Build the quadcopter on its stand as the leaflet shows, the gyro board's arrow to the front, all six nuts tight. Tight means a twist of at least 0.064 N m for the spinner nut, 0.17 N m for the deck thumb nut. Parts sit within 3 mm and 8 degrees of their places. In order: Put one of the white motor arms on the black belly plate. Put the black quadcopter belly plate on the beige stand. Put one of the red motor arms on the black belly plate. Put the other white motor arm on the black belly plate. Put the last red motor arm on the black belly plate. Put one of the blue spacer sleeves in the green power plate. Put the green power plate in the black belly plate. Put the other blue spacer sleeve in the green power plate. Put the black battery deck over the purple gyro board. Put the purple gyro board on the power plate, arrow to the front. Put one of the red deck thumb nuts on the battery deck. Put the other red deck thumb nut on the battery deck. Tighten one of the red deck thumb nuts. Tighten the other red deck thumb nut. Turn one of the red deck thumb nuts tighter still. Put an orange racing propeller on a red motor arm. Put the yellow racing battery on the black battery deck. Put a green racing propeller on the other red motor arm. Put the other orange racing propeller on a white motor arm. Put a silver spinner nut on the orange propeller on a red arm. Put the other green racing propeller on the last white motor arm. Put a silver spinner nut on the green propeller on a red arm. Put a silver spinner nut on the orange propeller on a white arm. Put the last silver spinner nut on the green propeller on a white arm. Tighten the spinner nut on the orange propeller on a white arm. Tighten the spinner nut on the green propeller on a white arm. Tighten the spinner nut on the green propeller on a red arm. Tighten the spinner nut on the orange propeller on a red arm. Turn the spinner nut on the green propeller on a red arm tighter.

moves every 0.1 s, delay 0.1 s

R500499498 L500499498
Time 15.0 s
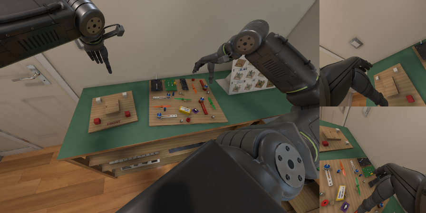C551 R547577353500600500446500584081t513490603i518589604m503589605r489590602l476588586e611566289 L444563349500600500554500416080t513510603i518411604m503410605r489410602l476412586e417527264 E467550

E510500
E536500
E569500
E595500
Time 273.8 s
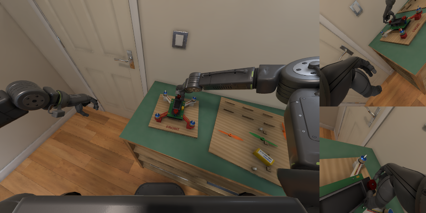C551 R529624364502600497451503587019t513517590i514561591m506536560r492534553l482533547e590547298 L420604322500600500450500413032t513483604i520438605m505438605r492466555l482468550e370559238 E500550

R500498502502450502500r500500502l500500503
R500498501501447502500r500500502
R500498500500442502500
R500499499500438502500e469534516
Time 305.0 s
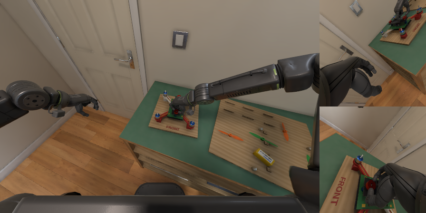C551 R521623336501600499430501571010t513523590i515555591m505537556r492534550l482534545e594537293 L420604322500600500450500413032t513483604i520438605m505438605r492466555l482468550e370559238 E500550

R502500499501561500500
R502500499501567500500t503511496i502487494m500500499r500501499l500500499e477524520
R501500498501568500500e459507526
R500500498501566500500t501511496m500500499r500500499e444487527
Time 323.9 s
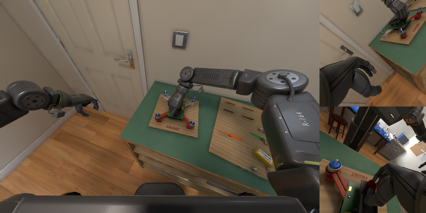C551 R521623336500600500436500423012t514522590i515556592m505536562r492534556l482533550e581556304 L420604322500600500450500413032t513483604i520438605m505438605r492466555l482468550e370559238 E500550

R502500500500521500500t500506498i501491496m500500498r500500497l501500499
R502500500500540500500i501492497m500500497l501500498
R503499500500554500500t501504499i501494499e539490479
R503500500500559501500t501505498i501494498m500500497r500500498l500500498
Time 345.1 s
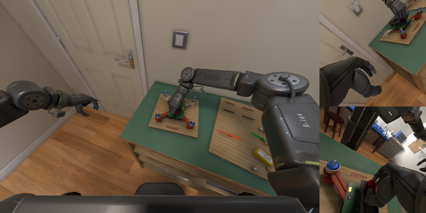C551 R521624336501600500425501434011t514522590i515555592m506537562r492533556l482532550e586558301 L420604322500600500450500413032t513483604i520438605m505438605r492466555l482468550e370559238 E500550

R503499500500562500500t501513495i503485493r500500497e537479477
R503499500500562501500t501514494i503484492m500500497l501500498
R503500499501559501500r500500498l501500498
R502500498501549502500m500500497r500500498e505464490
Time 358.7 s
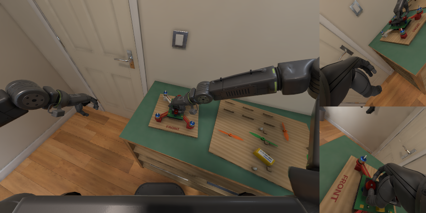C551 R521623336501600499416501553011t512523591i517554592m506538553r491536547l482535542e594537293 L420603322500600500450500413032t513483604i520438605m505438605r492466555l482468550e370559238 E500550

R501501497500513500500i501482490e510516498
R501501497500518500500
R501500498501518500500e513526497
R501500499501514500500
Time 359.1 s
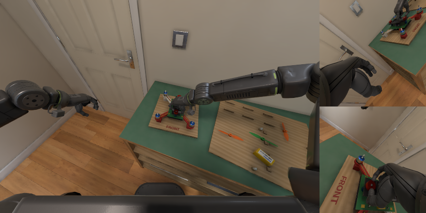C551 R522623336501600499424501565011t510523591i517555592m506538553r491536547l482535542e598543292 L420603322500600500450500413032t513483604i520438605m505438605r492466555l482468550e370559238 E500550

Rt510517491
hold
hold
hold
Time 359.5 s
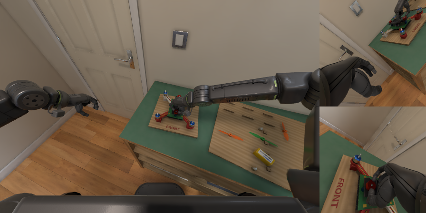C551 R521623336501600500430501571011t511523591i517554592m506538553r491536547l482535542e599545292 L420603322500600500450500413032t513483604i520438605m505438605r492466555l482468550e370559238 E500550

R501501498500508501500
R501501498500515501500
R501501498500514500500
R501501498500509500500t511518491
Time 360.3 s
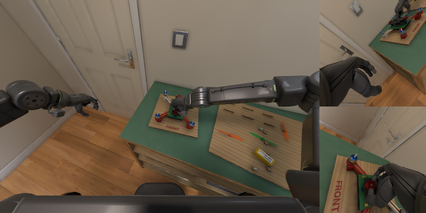C551 R522623336500600500440501580011t512523591i517555593m506538553r491536547l482535542e600548292 L420603322500600500450500413032t513483604i520438605m505438605r492466555l482468550e370559238 E500550

R501501498500515500500
R500500498500514500500
hold
R500501498500504500500
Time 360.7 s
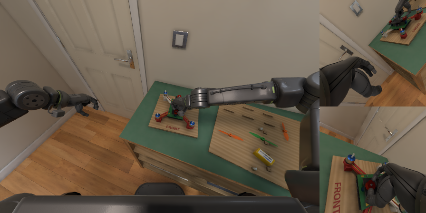C551 R522623336500600499451501587011t513523591i517554593m506538553r491536547l482535542e599550292 L420603322500600500450500413032t513483604i520438605m505438605r492466555l482468550e370559238 E500550

hold
hold
R500500498500509500500
R501500498500515500500
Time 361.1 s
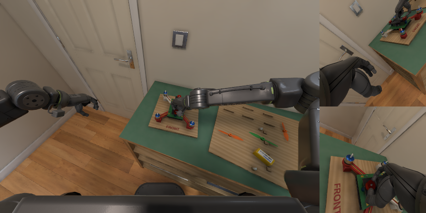C551 R522623336500600499454501589011t513523591i517555593m506538553r491536547l482535542e599550293 L420603322500600500450500413032t513483604i520438605m505438605r492466555l482468550e370559238 E500550

R500500498500514500500
hold
hold
hold
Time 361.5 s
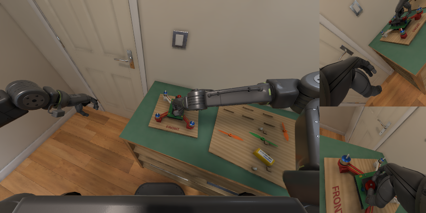C551 R522623336500600499464501593011t513523591i516554592m506538553r491536547l482535542e598551293 L420603322500600500450500413032t513483604i520438605m505438605r492466555l482468550e369559238 E500550

hold
R500501498500509500500
R500501498500515500500e493501506
R499500498500514500500
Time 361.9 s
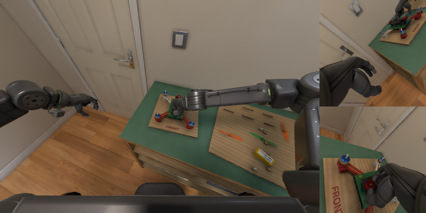C551 R522623336500600499469501595011t513523591i516554592m506538553r491536547l482535542e597552294 L420603322500600500450500413032t513483604i520438605m505438605r492466555l482468550e369559238 E500550

hold
hold
hold
hold
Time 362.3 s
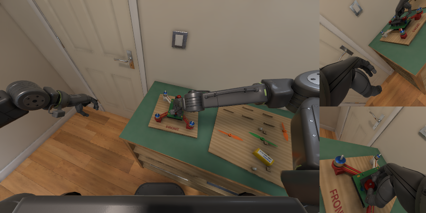C551 R522623336500600499478501598010t513523591i516553592m506538553r491536547l482535542e596552295 L420604322500600500450500413032t513483604i520438605m505438605r492466555l482468550e369559238 E500550

R499499499500500500500
hold
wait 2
R498500498t507517492i502485491
R497501497t504508497i500493497
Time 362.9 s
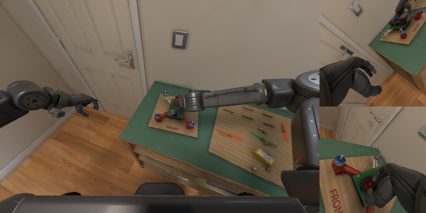C551 R522623336500600499478501597010t514523591i515553592m506538553r491536547l482535542e596552295 L420604322500600500450500413032t513483604i520438605m505438605r492466555l482468550e369559238 E500550

R497501497500499500500t500499500i501500500
Ri501501500
Rt500497500i501502500
Rt500497500i500502500
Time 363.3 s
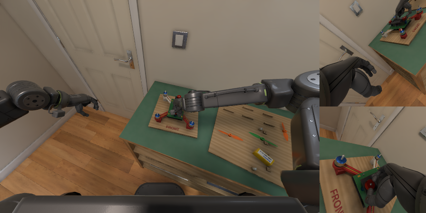C551 R522624336500600499477501597013t514521591i516556592m506538553r491536547l482535542e596552295 L420604322500600500450500413032t513483604i520438605m505438605r492466555l482468550e370559238 E500550

Rt500495500i500503500
Ri499507499m500499504r500499503l500499503
Rt500499500m500500505
Ri499503500m500500505r500498506l501498505
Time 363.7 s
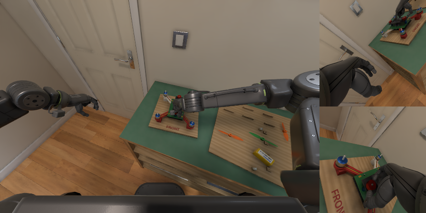C551 R522624336500600499477501597020t514517591i515561592m506537556r491535549l482534545e596552295 L420604322500600500450500413032t513483604i520438605m505438605r492466555l482468550e370559238 E500550

Ri499500500m500500505r500499503l500499502
Ri499499500l501498503
Rm499499503r500500502
R502499499
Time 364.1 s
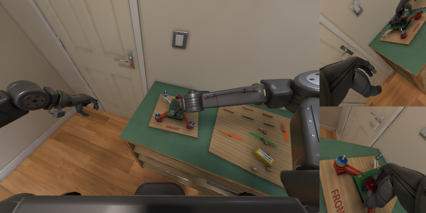C551 R522624336500600499477501597019t514518591i514561592m506537561r492534552l482532548e596552295 L420604322500600500450500413032t513483604i520438605m505438605r492466555l482468550e370559238 E500550

Rm500500501l500500501
Rm500500501r500500502
hold
Rl500501501
R500497499
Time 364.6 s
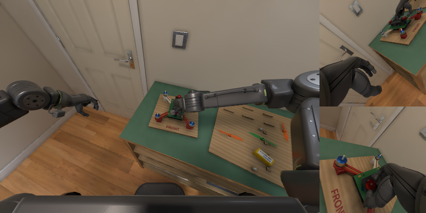C551 R522624336500600499477501597018t514518591i514561592m505537562r492534555l482532550e596552295 L420604322500600500450500413032t513483604i520438605m505438605r492466555l482468550e370559238 E500550

R500491499
R501485499
R501481499
R501477499
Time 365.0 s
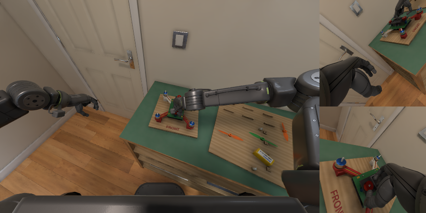C551 R522620336500600499477501597018t514518591i514561592m505537562r492534555l482533550e597550294 L420604322500600500450500413032t513483604i520438605m505438605r492466555l482468550e370559238 E500550

R501471499
R501470499e502482495
R500473499e501484496
R500481499e501488497
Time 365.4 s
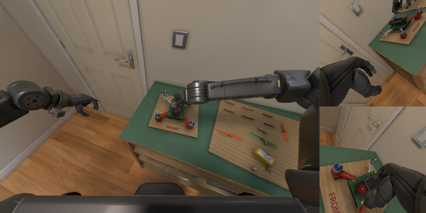C551 R522610336500600499477501597018t514518591i514561592m505537562r492534555l482533550e598544292 L420604322500600500450500413032t513483604i520438605m505438605r492466555l482468550e370559238 E500550

R501489499e501493498
hold
hold
hold
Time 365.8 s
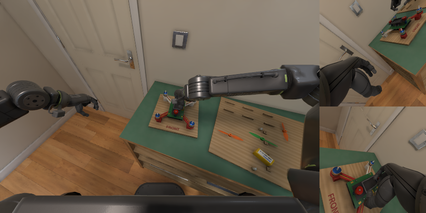C551 R522607336500600499477501597018t514518591i514561592m505537562r492534555l482533550e598543292 L420604322500600500450500413032t513483604i520438605m505438605r492466555l482468550e370559238 E500550

R501500503500494500500t500497500i500503500
R502500507500487500500t500496500i500504500
R504500514500478500500
R506500518500470500500
R507499522500464501500
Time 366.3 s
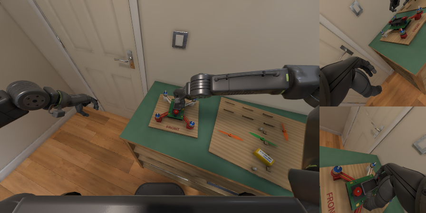C551 R523608339501600499460502592024t514515591i514565592m505537562r492534555l482533550e600543290 L420604322500600500450500413032t513483604i520438605m505438605r492466555l482468550e370559238 E500550

R508499524501462501500
R508498526501461501500
R507498527501461501500
R507499527501460501500
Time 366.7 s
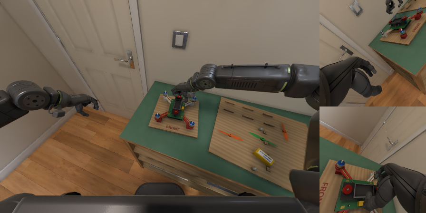C551 R525608348502600499424502565024t514514591i514565592m505537562r492534555l482533550e600546291 L420604322500600500450500413032t513483604i520438605m505438605r492466555l482468550e370559238 E500550

R507499526501460501500
R506500525501460501500
R506501524501460501500e466522524
R505509523500461501500e457519525
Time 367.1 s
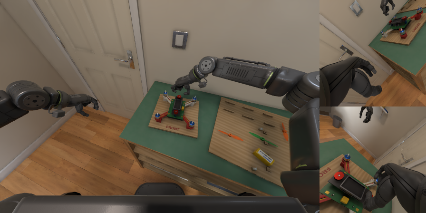C551 R527608357501600499403502522024t514514591i514565592m505537562r492534555l482533550e593556297 L420604322500600500450500413032t513483604i520438605m505438605r492466555l482468550e370559238 E500550

R505517521500464501500
R504523515501474501500
R503523508501485500500
R502516502
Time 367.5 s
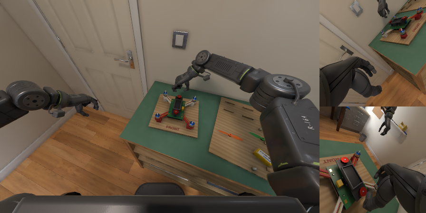C551 R529613364500600499401499484024t514514591i514565592m505537562r492534555l482533550e580562304 L420604322500600500450500413032t513483604i520438605m505438605r492466555l482468550e370559238 E500550

hold
hold
R501500499
R501500499
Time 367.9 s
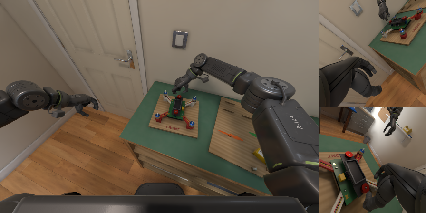C551 R529616365500600500402500481024t514514591i514565592m505537562r492534555l482533550e578563304 L420604322500600500450500413032t513483604i520438605m505438605r492466555l482468550e370559238 E500550

hold
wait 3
R500504498
R500509498
R500513498
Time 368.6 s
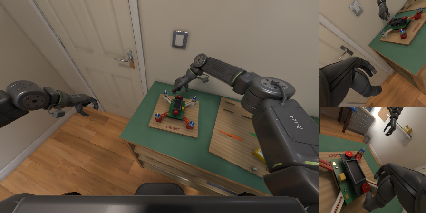C551 R529617365501600500402501481024t514514591i514565592m505537562r492534555l482533550e578564304 L420604322500600500450500413032t513483604i520438605m505438605r492466555l482468550e370559238 E500550

R501513498
R501513498
R501511499
R501507499
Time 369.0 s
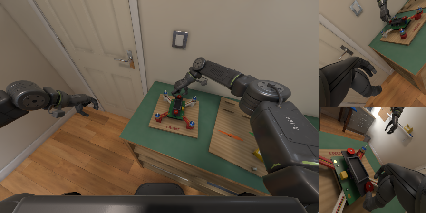C551 R529622365501600500402500481024t514514591i514565592m505537562r492534555l482533550e577567304 L420604322500600500450500413032t513483604i520438605m505438605r492466555l482468550e370559238 E500550

hold
hold
Rt500503500i500497500
Rt500502499i500498499
Rt500508498i501493498m500500498r500500499l501500499
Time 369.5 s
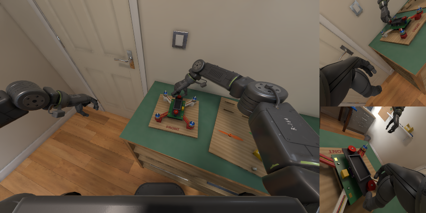C551 R529624365501600500402501481022t514515591i514564592m505537562r492534555l482533550e577567304 L420604322500600500450500413032t513483604i520438605m505438605r492466555l482468550e370559238 E500550

Rt500501500i500499500m501500500r500500501l501500500
Rt500504499i501494499m500500499r500500499l500500499
Rt500497501i500501501m500500501r500500501l500500501
Rt500502500i500496500r500500499l500500501
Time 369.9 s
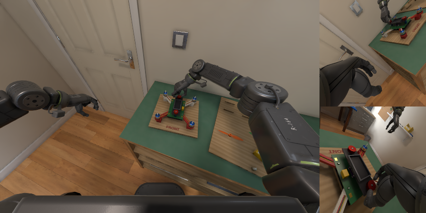C551 R529624365501600500402501481016t514520590i514559590m505537562r492534555l482533549e577567304 L420604322500600500450500413032t513483604i520438605m505438605r492466555l482468550e370559238 E500550

Rt500498501i499502501r500500501
hold
hold
Rt501505500i501495500
R501500498500501501500t501505500i501495500
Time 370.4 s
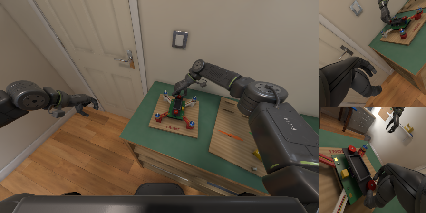C551 R529624365501600500402501481018t514518591i514560591m505537562r492534556l482533551e577567304 L420604322500600500450500413032t513483604i520438605m505438605r492466555l482468550e370559238 E500550

R501500498500502501500i501495500
Rt500498500i500495500
R500499499500502500500t500500499i500498499
R500499499500505500500t501507497i501493497m500500498r500500498l500500498
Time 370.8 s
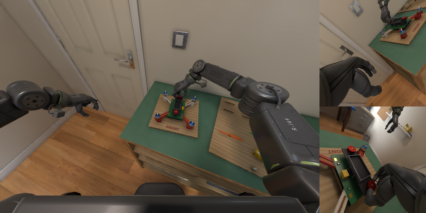C551 R529624365500600500402500482013t514520591i515555592m505537562r492534556l482533551e578567304 L420604322500600500450500413032t513483604i520438605m505438605r492466555l482468550e370559238 E500550

R501500499501520500500t501511496i502491495m500500497
R502500499501536500500t501506498i501496498r500500497l501500498e534489486
R502500499500548500500i501495498m500500497l501500498
R502500499500553501500t501506498r500500498
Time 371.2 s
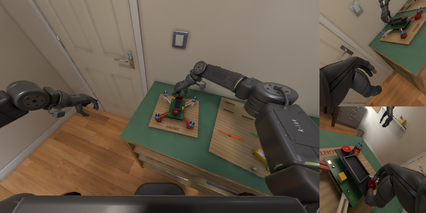C551 R529624365501600500400501510011t514522590i515555591m505537559r492534553l482533548e587564300 L420604322500600500450500413032t513483604i520438605m505438605r492466555l482468550e370559238 E500550

R502500499500553501500i500493497m500500497r500500498l500500498e520466489 Le500499503
R501500498501552501500t502506498i501492497r500500498l500500498
R501500497500549501500t502508497i501490497m500500498r500500498e499461498
R500500496500548501500t503509497m500501498r500501498l500501498e497480500
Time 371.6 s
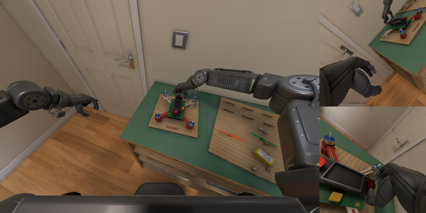C551 R529624365502600500426501567010t512523590i515554591m505537556r492534551l482533546e591551298 L420604322500600500450500413032t513483604i520438605m505438605r492466555l482468550e369559238 E500550

R500500497501539501500t502504499i501495499m500500499r500500499l500500499e499496500
Rt500499500i500499499m500500501r500500501l500500501
R500501498501500500500t500498500i500500499
R500501499500477500500t500497500i499501499
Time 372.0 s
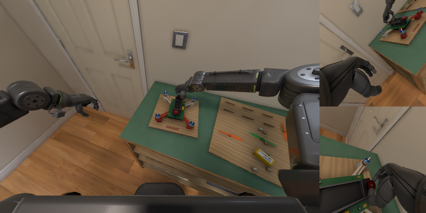C551 R529624365500600500458500591010t512523590i515555591m505537556r492534550l482533546e592550298 L420604322500600500450500413032t513483604i520438605m505438605r492466555l482468550e370559238 E500550

R501500500500461500500t500497500i500502499
R501499501501453500500t500497500i500503500
R501499500501450501500i500503500
R500499499500447501500t500498500m500500501r500500501l500500501
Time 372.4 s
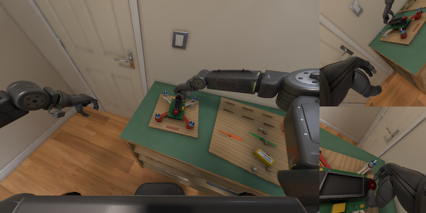C551 R529624365502600500418502558016t512519590i514558590m505537556r492534551l482533546e593557298 L420604322500600500450500413032t513483604i520438605m505438605r492466555l482468550e370559238 E500550

R499499499500445502500t501499501i499502501m500500504r500500502
R499499499500444502500m500500505r500500503l501499502
R499499498500448502500r500500502l501499502e453515521
R499499497500464501500t501500500m500500502r500500502l500500501
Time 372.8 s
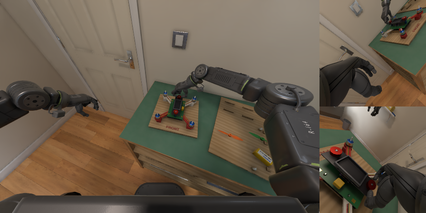C551 R529624365500600500400500504018t513518591i514560591m505537560r492534553l482533548e582567302 L420604322500600500450500413032t513483604i520438605m505438605r492466555l482468550e370559238 E500550

Rm500500501l500500501
Rr500500501
Rm500500501l500500501
hold
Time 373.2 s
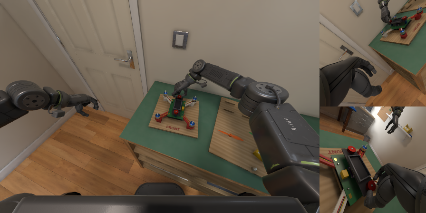C551 R529623365500600500402500481018t513518591i514560591m505537562r492534555l482532549e578567304 L420604322500600500450500413032t513483604i520438605m505438605r492466555l482468550e370559238 E500550

hold
R500500499501502500500
R501500499501503500500t501504500i501497500
Rt501505500i501495500
